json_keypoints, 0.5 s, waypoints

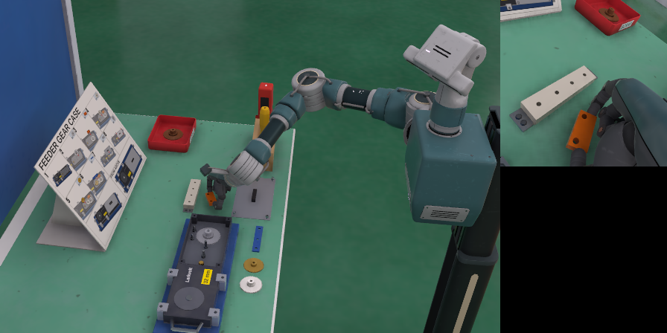R 617 -137 13, 24 10 -96, 39 -92 0, 25, tips 16 19 107, 16 75 107, 6 44 65, -9 41 58, -21 40 52. Base. Camera 400 1291 1236, 6 -79 -60, -99 -10 3
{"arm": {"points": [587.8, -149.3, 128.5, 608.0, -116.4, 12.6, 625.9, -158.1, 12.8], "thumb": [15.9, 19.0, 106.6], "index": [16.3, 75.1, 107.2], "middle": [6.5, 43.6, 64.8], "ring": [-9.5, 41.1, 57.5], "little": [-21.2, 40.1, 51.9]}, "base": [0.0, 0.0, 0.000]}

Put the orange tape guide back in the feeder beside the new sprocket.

{"arm": {"points": [588.1, -146.4, 168.6, 611.1, -120.3, 52.8, 623.2, -148.5, 52.9], "thumb": [16.3, 26.9, 105.2], "index": [17.5, 67.9, 105.2], "middle": [6.5, 45.4, 62.5], "ring": [-10.1, 43.7, 55.4], "little": [-21.5, 41.8, 51.2]}, "base": [0.2, 0.1, 0.000]}
